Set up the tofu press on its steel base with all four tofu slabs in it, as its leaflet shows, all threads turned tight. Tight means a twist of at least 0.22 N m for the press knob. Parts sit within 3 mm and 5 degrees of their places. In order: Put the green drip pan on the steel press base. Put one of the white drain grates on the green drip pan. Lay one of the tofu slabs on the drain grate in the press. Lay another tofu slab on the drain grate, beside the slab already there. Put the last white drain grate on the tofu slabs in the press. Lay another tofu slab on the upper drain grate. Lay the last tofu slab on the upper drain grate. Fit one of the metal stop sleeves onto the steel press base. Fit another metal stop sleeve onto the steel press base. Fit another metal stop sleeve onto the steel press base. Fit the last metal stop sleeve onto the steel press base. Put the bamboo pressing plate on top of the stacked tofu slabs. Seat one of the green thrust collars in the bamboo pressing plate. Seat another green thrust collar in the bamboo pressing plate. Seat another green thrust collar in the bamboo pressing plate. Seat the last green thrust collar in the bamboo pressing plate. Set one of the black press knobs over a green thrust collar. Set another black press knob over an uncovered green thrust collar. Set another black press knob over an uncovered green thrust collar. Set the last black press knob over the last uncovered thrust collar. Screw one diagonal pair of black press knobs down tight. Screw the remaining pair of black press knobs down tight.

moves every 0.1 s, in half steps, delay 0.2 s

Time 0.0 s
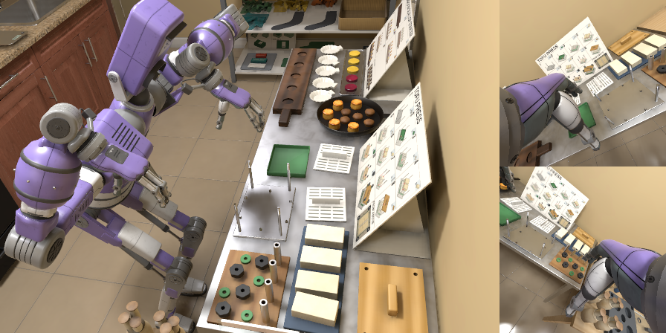C540 R425655424500600500598500480096t515488623i521606624m504606625r487607622e367668404 L476671501500600500402500520096t515512623i521394624m504394625r487393622e472629579

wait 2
R503500499
R509500499499498497500
R513498499498496495500
R519498496496494494500
R526498495495492492500
R530496494491490490500
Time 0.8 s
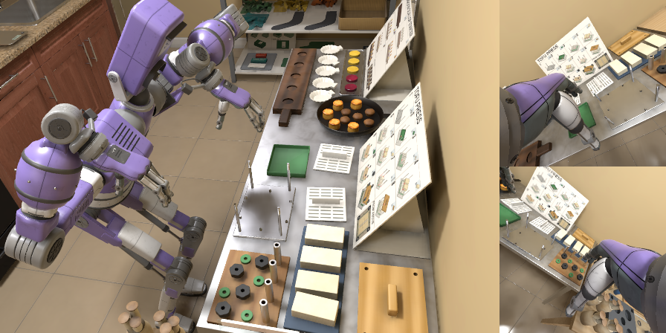C540 R427655423503600499598497482096t515488623i521606624m504606625r487607622e367668404 L476671501500600500402500519096t515512623i521394624m504394625r487393622e472629579

R534496494490490487500
R540494492488490487500e510504497 Le500500500
R544494491487488484500e508506497
R549492491485486483500e506504496
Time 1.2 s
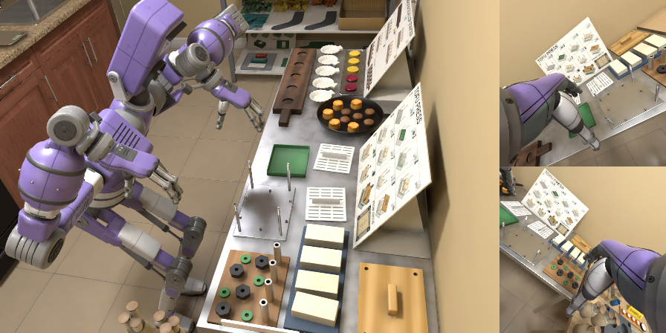C540 R434654422510599493599489489096t515488623i521606624m504606625r487607622e368668404 L476671501500600500402500519096t515512623i521394624m504394625r487393622e472629579

R552492488481484482500e505502498
R554488487478484479500e509506499 Le500500500
R557486486475484477500e508504497
R562484485471482476500e507502498
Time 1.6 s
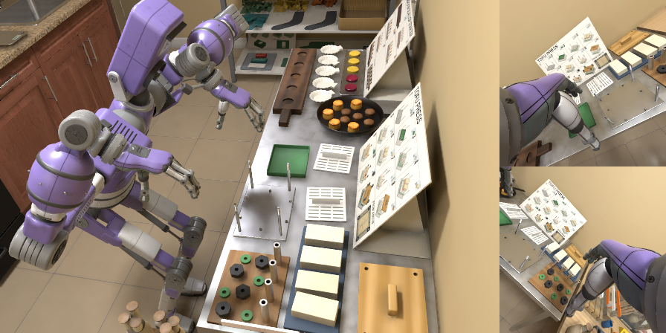C540 R445652419523596483597477502096t515488623i521606624m504606625r487607622e370669403 L476671501500600500402500519096t515512623i521394624m504394625r487393622e472629579

R563484486468482477500e509504499 Le500500500
R563482486464482475500e510502497
R565476487459482473500e510502497
R565476489454482474500e511504498 Le502504501
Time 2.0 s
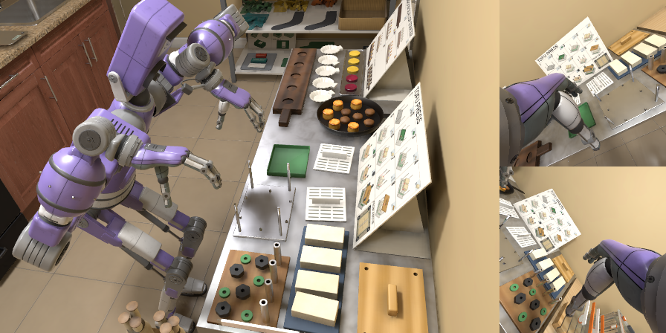C540 R459648415541585467591464520096t515488623i521606624m504606625r487607622e372669403 L476671501500600500402500519096t515512623i521394624m504394625r487393622e472629579

R564472490451480472500e510502497
R560468495447480471500e509502499 Le502498501
R558472499442482473500e509504499 Le501500503
R554466504439482470500e509502499
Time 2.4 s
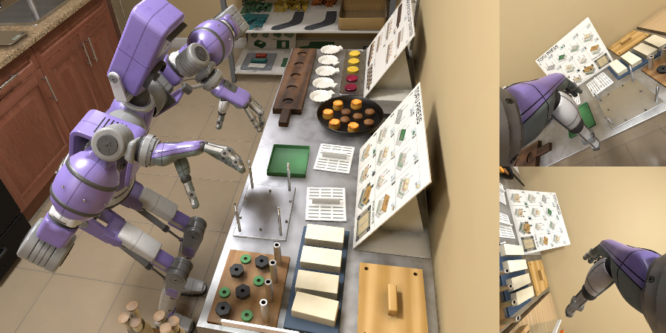C540 R473642412561561450579459545096t515488623i521606624m504606625r487607622e374669403 L476670501500600500402500520096t515512623i521394624m504394625r487393622e472629579

R551468511436482471500e509504499 Le500500500
R547468518434482470500e509502499
R540466524431484469500e509502499 Le502502501
R536474529428484470500e509504499 Le502502501
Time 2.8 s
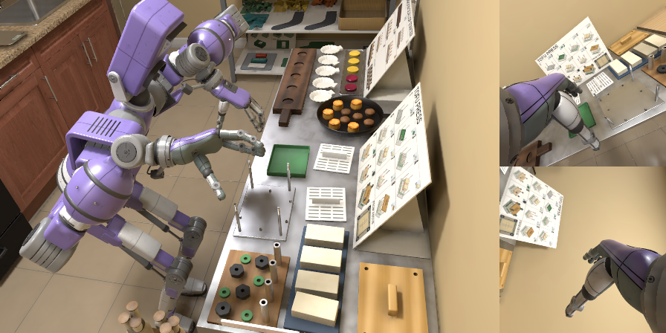C540 R485633414577522439564471571096t515488623i521606624m504606625r487607622e376669402 L476671501500600500402500519096t515512623i521394624m504394625r487393622e472629579

R527472536427486467500e507502498 Le502500501
R520480536427488467500e508506501
R514482536427492467500e507504498
R509482533425496467500e507504498
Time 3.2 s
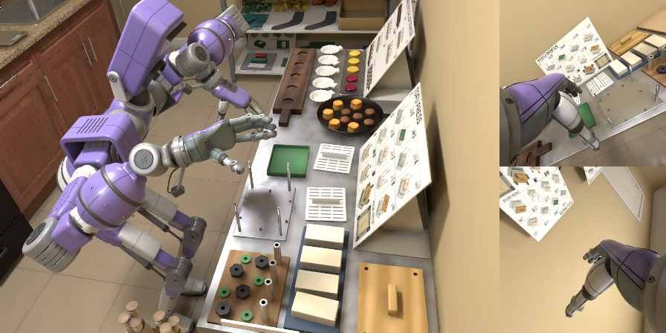C540 R492625421582473449552500585096t515488623i521606624m504606625r487607622e378669402 L476671501500600500402500519096t515512623i521394624m504394625r487393622e472629578

R504484534423500466500e509504499 Le498498499
R501488535422502463500
R499494536422504463500
R499502542420504463500
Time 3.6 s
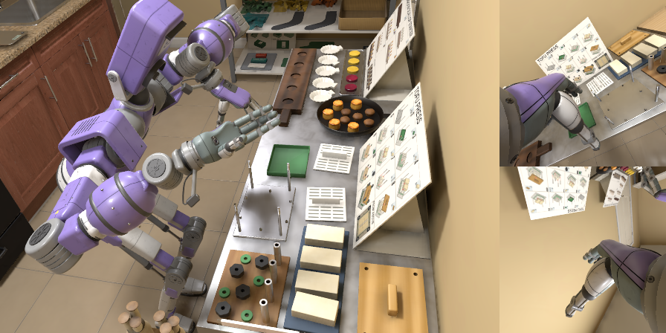C540 R493620429571433478555533577096t515488623i521606624m504606625r487607622e380671402 L476671501500600500402500519096t515512623i521394624m504394625r487393622e472629578

R496510550420502463500
R494516560417500459500e518504498
R492520570418496457500e524504499
R489524584419488456500e533508498
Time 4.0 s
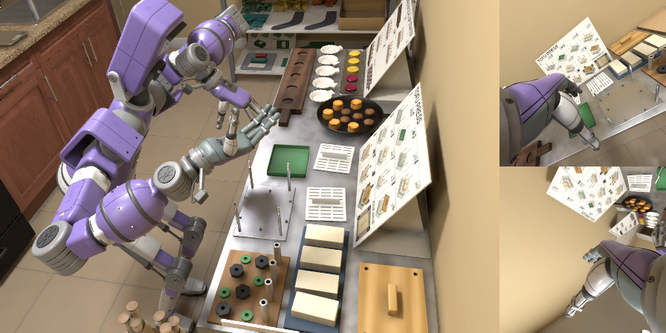C540 R491620441549416523569553549096t515488623i521606624m504606625r487607622e383672402 L476671501500600500402500519096t515512623i521394624m504394625r487393622e472629578

R488536598415482454500e549506500
R488544603413476453500e553502501
R489552599413474458500e562494505
R494564592414474462500e564488508
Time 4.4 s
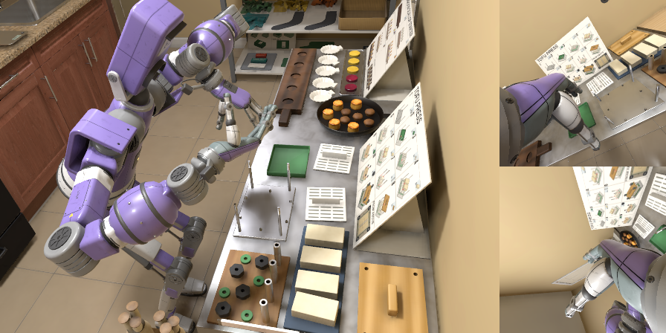C540 R488627461518434573583550525096t515488623i521606624m504606625r487607622e392673402 L476671501500600500402500519096t515512623i521394624m504394625r487393622e472629578

R500570577416476467500e565486510
R506572562417478470500e561474513
R513574544418482473500e558466516
R518570526420484475500e552464516
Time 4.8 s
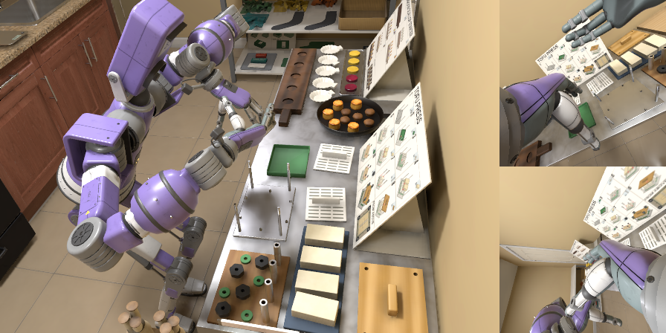C540 R486642480490488599592538514096t515488623i521606624m504606625r487607622e405670404 L476671501500600500402500519096t515512623i521394624m504394625r487393622e472630578

R524566509421488478500e551462518
R528556494424492481500e543456521
R531544482426494482500
R530534473429498485500
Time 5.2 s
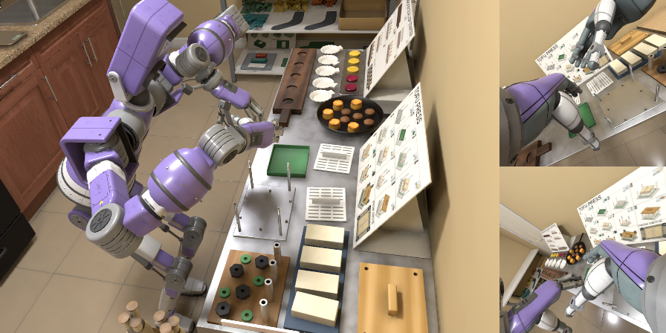C540 R490659484482545587596527505096t515488623i521606624m504606625r487607622e415662408 L476671501500600500402500519096t515512623i521394624m504394625r487393622e472629578

R529522464434500487500e528454522
R529510460440502489500
R526500456444504489500
R523494457450506489500
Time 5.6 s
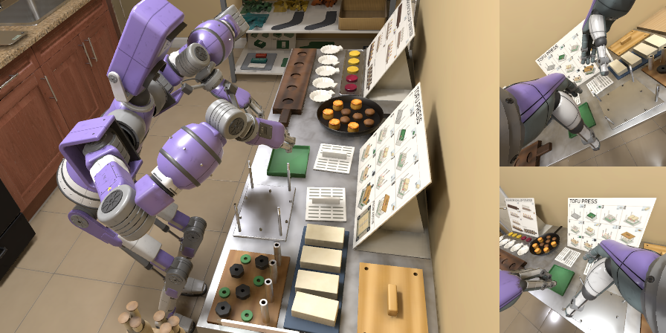C540 R496667476487583554598517496096t515488623i521606624m504606625r487607622e422653412 L476671501500600500402500519096t515512623i521394624m504394625r487393622e472629578

R520488460454508491500
R517484462458508492500e507466516
R513484466465506495500e505468515
R509484471472506495500
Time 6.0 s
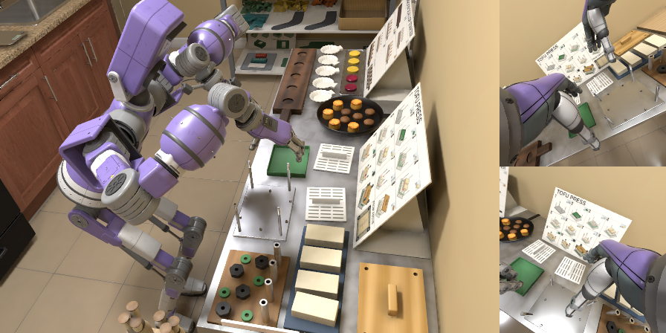C540 R501666466496597522599508487096t515488623i521606624m504606625r487607622e424646416 L476671501500600500402500519096t515512623i521394624m504394625r487393622e472629578

R507484477478506496500
R505486482484504496500
R504490491490502498500
R501496496494502500500
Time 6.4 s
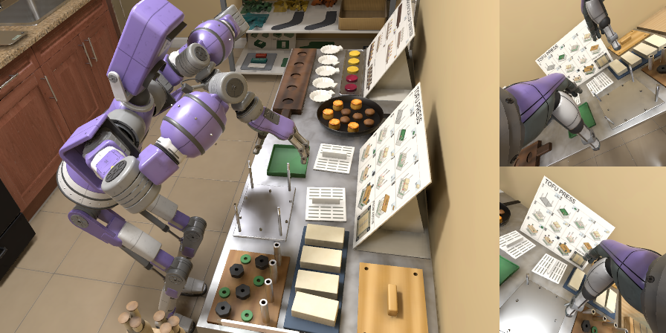C540 R503662459499600504598501482096t515488623i521606624m504606625r487607622e425642418 L476671501500600500402500520096t515512623i521394624m504394625r487393622e472629578

hold
hold
hold
B500498500
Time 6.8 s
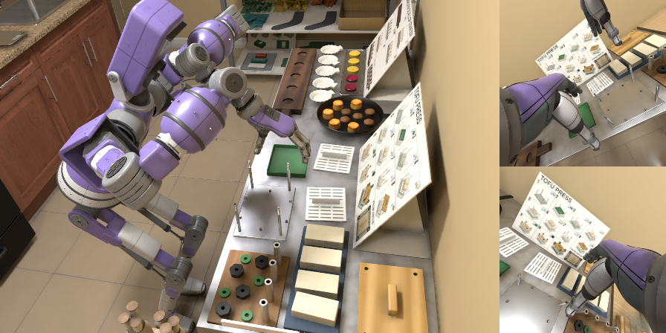C540 R504661458500600500598500481096t515488623i521606624m504606625r487607622e425641418 L476671501500600500402500520096t515512623i521394624m504394625r487393622e472629578

B501493499
B502487499
B503482499
B504477498
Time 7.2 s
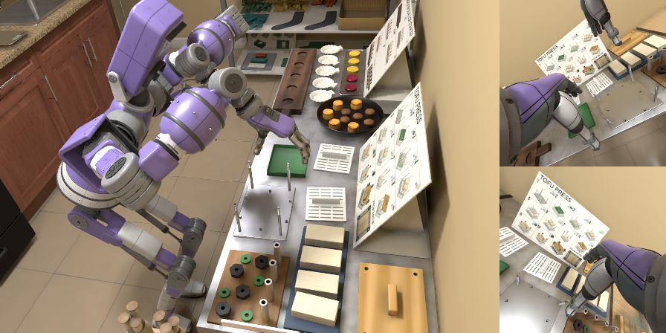C540 R503661456500600500598500480096t515488623i521606624m504606625r487607622e425641416 L476671498500600500402500520096t515512623i521394624m504394625r487393622e472629576

B504472498
R501500498 B505468498
B505466497
B506464497
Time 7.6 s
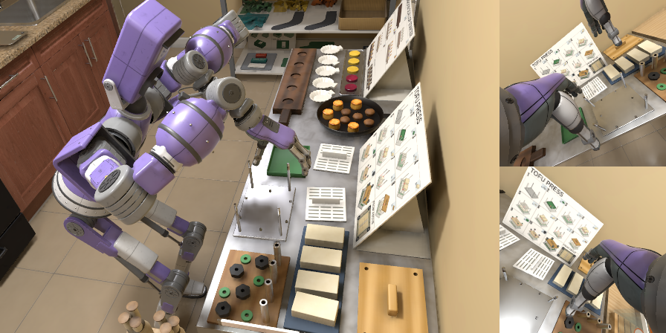C540 R503662444500600500598500480096t515488623i521606624m504606625r487607622e424641404 L475671487500600500402500520096t515512623i521394624m504394625r487393622e472629564

B506463497
B506462497
B506462497
B506463497
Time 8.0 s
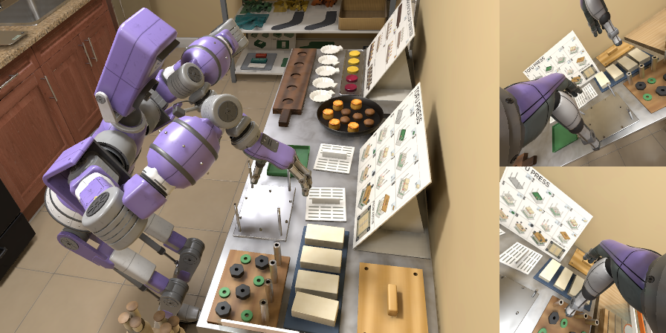C540 R501662427500600500598500479096t515488623i521606624m504606625r487607622e422641388 L474671470500600500402500521096t515512623i521394624m504394625r487393622e471629548

B505465497
B505468497
B504472498
B504477499
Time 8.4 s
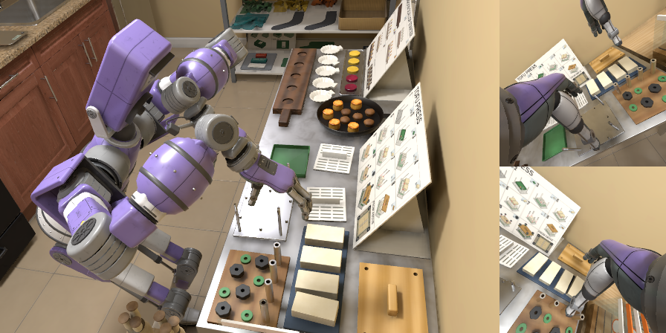C540 R500662411500600500598500478096t515488623i521606624m504606625r487607622e420641373 L473671454500600500402500522096t515512623i521394624m504394625r487393622e471629532

B503481499
B502486499
B501492499
hold
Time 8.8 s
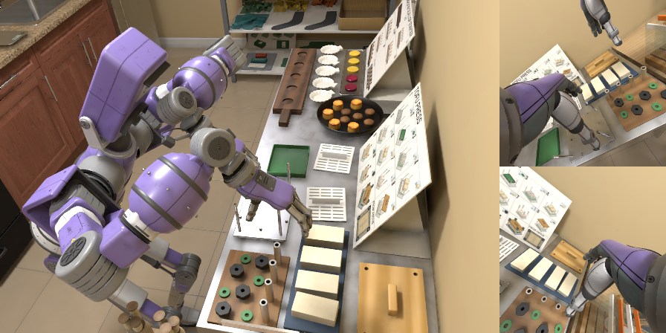C540 R499662402500600500598500478096t515488623i521606624m504606625r487607622e419641364 L472671445500600500403500522096t515512623i521394624m504394625r487393622e470629523

hold
hold
hold
hold
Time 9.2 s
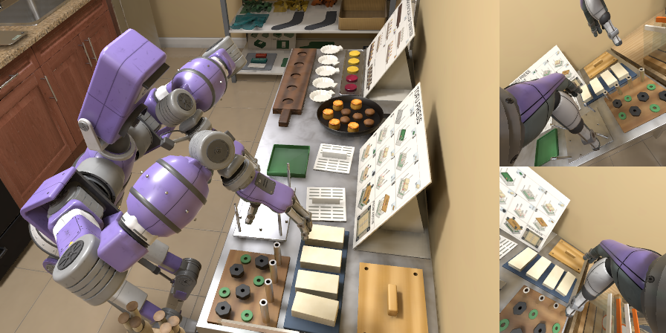C540 R499661402500600500597500478096t515488623i521606624m504606625r487607622e419641364 L472671445500600500403500522096t515512623i521394624m504394625r487393622e470629522

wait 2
Li500499500
Lt500505499i500494498m500497499r500499500
Lt499512494i500488494m500490494r500494497
Lt499518489i500480486m500482488r500490494
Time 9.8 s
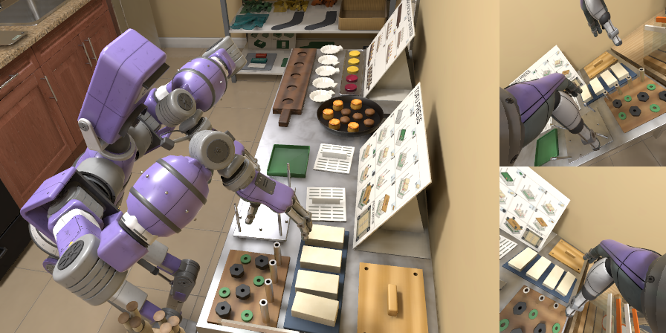C540 R499662401500600500597500478096t515488623i521606624m504606625r487607622e419641364 L472671445500600500403500522096t515512623i521394624m504394625r487393622e470629522

Lt505518487i500482486m500482487r500481487
Lt501513489i500488489m500489491r500486489
Lt502507494m500493494
Lt498503497i500498498r500494494
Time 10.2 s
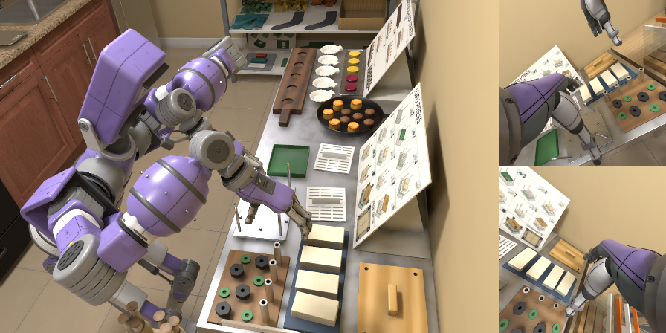C540 R499662401500600500597500478096t515488623i521606624m504606625r487607622e419641364 L472671445500600500403500522096t517532611i521374610m504375613r487378612e470629522

Lt498501499m500497498r500495496
Ri500501500 Lt498500499
Rt500496499i500506498m500503499r500501500
Rt499488494i500512494m500510494r500506497
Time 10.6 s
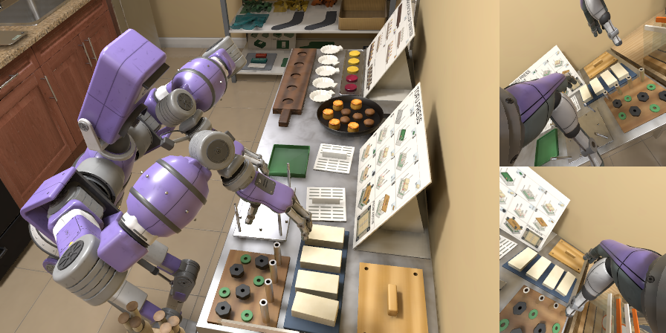C540 R499662401500600500597500478096t515488623i521606624m504606625r487607622e419641364 L472671445500600500403500522096t515537607i521370607m504370608r487370605e470629522

Rt499481489i500518488m500518488r500510494
Rt501481486i500517487m500518487r500519487
Rt504487489m500510492r500514489
Rt503494493i500507493m500507493
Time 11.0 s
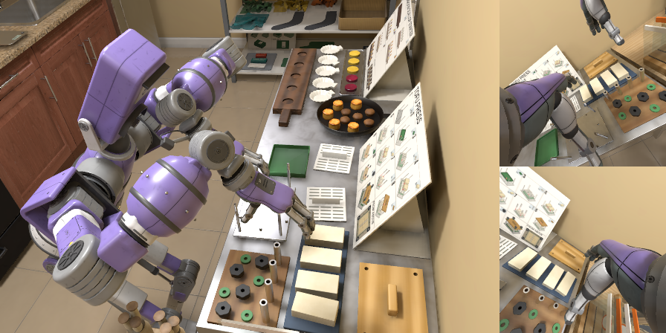C540 R499662401500600500597500478096t514473615i521620616m504620617r487615617e419641364 L472671445500600500403500522096t515536606i521370607m504370608r487369605e470629522

Rt498498497m500504496r500506494
Rt497499499r500505496
Rt498500500
Re489482502
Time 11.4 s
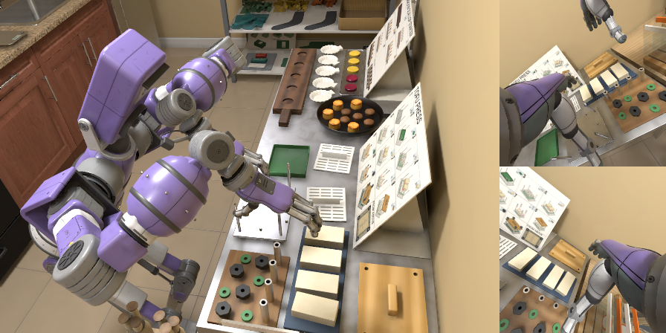C540 R499662401500600500597500478096t516464606i521630607m504630608r487628606e419641364 L472671445500600500403500522096t515536606i521370607m504370608r487369605e470629522

Re481466505
Re476458508
Re477462508
Re479462511
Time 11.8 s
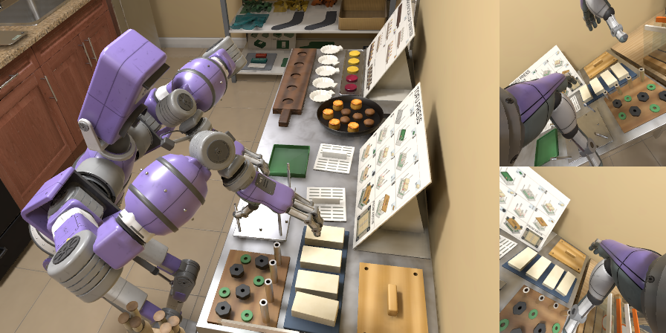C540 R499662401499600500597500478096t515464606i521630607m504630608r487631605e416636365 L472671445500600500403500522096t515536606i521370607m504370608r487369605e470629522

Re480462514
Re485470511
hold
hold
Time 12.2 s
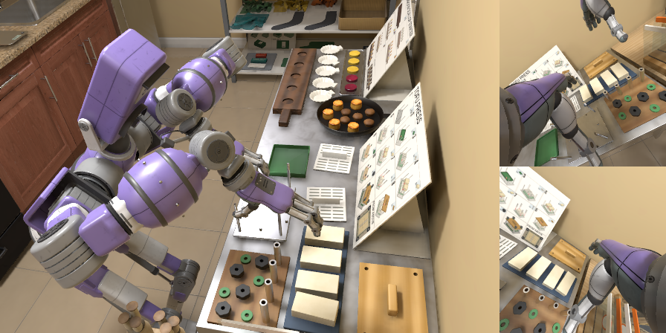C540 R499662401499600500597501478096t515464606i521630607m504630608r487631605e412629367 L472671445500600500403500522096t515536606i521370607m504370608r487369605e470629522

hold
hold
R508520495500502500500t500503504i500496504m500496504r500496503 L508508518t500497504i500504504m500504504r500504503
R518542488500504500500t500509508i500490508m500491508r500491508e518534488 L517516539t500497502i500502501m500502501r500504504
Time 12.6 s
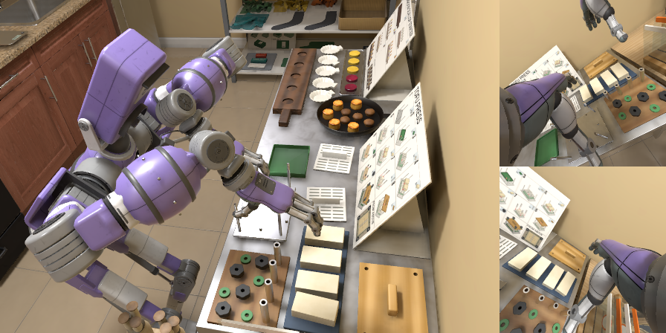C540 R499662401500600500597500478096t515464606i521630607m504630608r487631605e412628367 L472671445500600500403500522096t515536606i521370607m504370608r487369605e470629522

R531566482500504500500t500512510i500488510m500488510r500488510e531558482 L529526563t500491506i500506503m500504501
R538580478500506500500t500510507i500488509m500488509r500488509e535570481 L536532578t500498501i500501500m500501500
R540592475500508500500t500507504i500490507r500494504e536574484 L540536591t500496503i500504503m500503502
R541596473500508500500t500504502i500494503m500495503r500495503e531562491 L542540596501498498500t500492505i500506504m500504502
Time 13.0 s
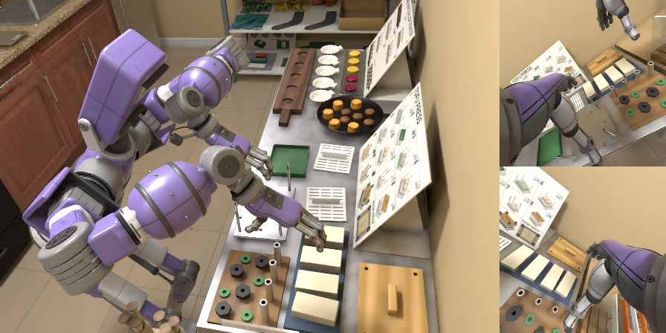C540 R504674398499600500597501475096t515475616i521618617m504618618r487619615e417638364 L478675456500600500403500522096t515530611i521375610m504373610r487373608e472635535

R543600472501508498500t500504502i500497502m500496502r500496503 L544540596t500502499i500499500m500500501
R542602474499508497500t500503502i500501500m500499500 L543542598t500501500i500498499m500499500
R536598480499506497500t500501499i500495502m500497501r500498501 L542540596500500500500t500506497i500496498m500498500
R526598482500504500500t500495497i500499501m500500501 L543542598e450550596
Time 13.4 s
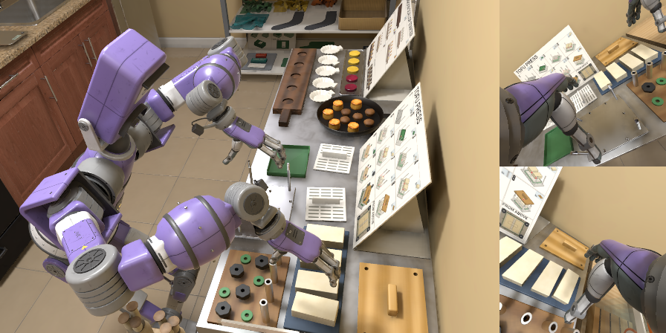C540 R513694392500600500595500469096t515481620i521613621m504612622r487613619e423650363 L487684476501600500402501522096t515529612i521376611m504375612r487373608e468645557

R514582491t500501500m500501500 L542544596
R506562496500502500500t500510504i500497501m500499500 L543548594
R503534499t500501500i500500499m500499500 L540558591501498498500
R502510501t500499500i500499500 L538564584
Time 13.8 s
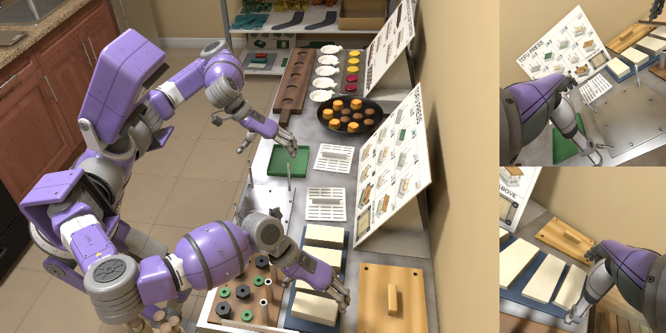C540 R517711390499600500594501467096t515483620i521610622m504612622r488612619e426657363 L496693496501600500402501522096t515532611i521375611m504374612r487373608e457656576

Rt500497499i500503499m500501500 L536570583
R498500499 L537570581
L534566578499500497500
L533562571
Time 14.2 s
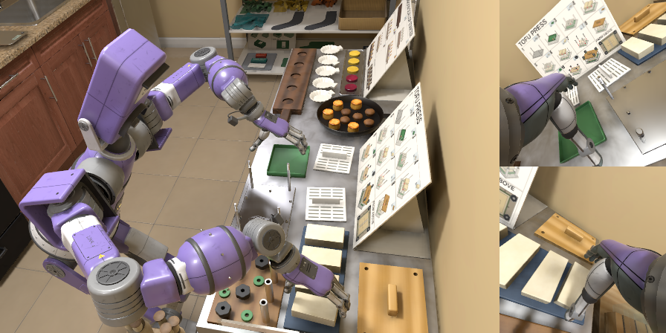C540 R517713390500600500594500467096t515482620i521611621m504612622r488612619e426658363 L503707513501600500402501521096t515532611i521375611m504374612r487373608e445665587

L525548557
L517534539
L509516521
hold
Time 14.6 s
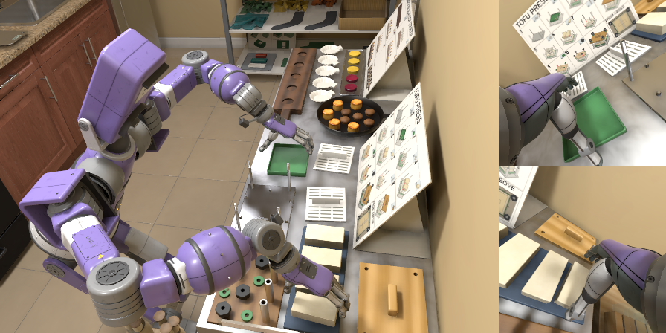C540 R517713390500600500594500467096t515482620i521611621m504612622r488612619e426658363 L509717525502600499402502521096t515532611i521375611m504374612r487373608e437669591

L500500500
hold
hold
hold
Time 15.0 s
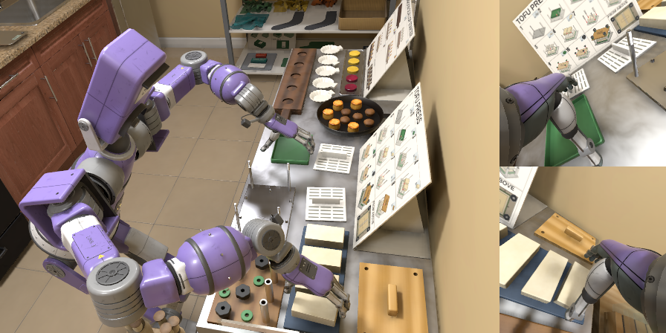C540 R517713390500600500594500467096t515482620i521611621m504612622r488612619e426658363 L509718526503600499402503521096t515532611i521375611m504374612r487373608e437669591

L503500514
L508500529500498500500
L511498543
L512498547
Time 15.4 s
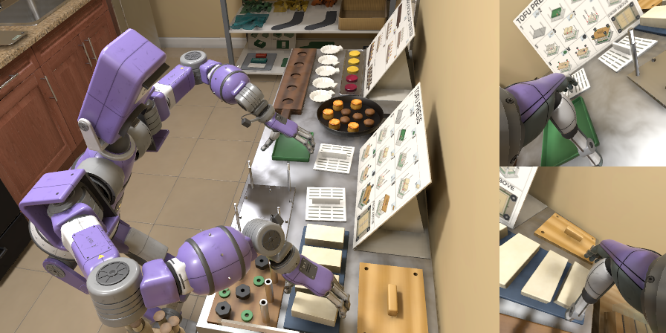C540 R517713390500600500594500467096t515482620i521611621m504612622r488612619e426658363 L510718529503600499402503521096t515532611i521375611m504374612r487373608e435669592

L510500540
L509500533
L504500519
hold
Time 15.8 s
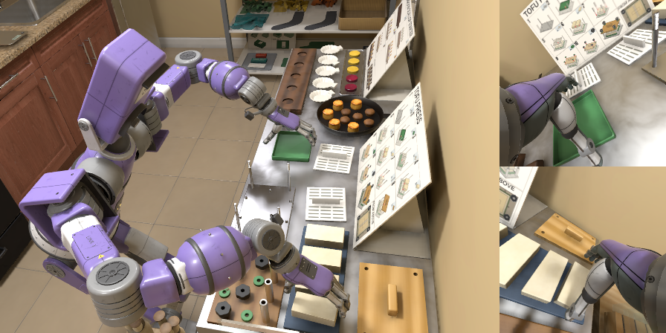C540 R517713390500600500594500467096t515482620i521611621m504612622r488612619e426658363 L512718537503600499402503520096t515532611i521375611m504374612r487373608e431670594

L500500500
hold
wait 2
L502500516
L506500530
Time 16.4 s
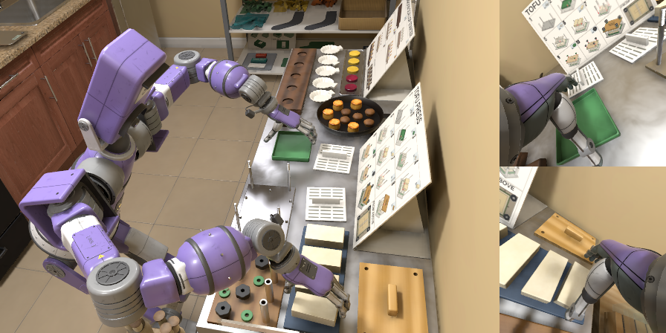C540 R517713390500600500594500467096t515482620i521611621m504612622r488612619e426658363 L512718538503600499402503520096t515532611i521375611m504374612r487373608e430670594

L505500536502500501500
L505500532
L504500519
hold
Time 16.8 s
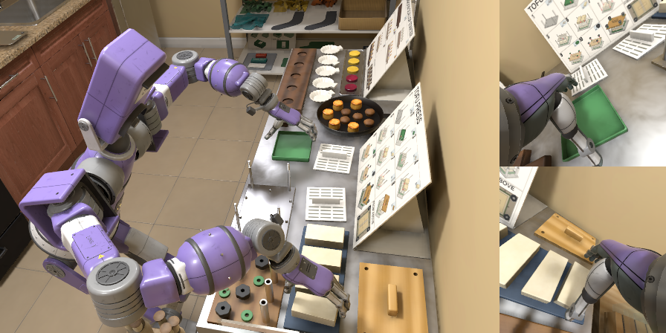C540 R517713390500600500594500467096t515482620i521611621m504612622r488612619e426658363 L513718544502600500402502521096t515532611i521375611m504374612r487373608e428670595

L500500500
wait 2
L499516502498502499500
L501534503
L501542503
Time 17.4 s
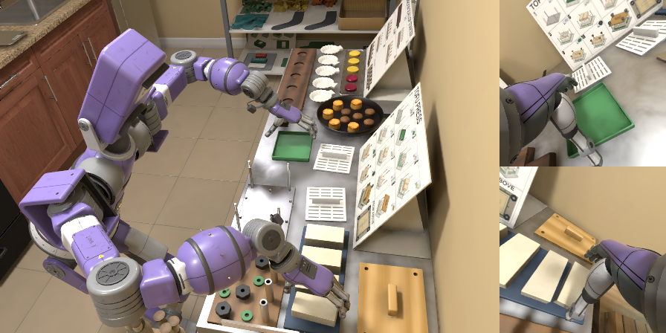C540 R517713390500600500594500467096t515482620i521611621m504612622r488612619e426658363 L513718545502600500402502521096t515532611i521375611m504374612r487373608e427670595

L500536500t500497502i500502502m500503502r500504503
L500524500t500494504i500504504m500505504r500506504
L500512500i500505504m500505504r500506504
L500506500t500497502i500506505m500505504r500505504
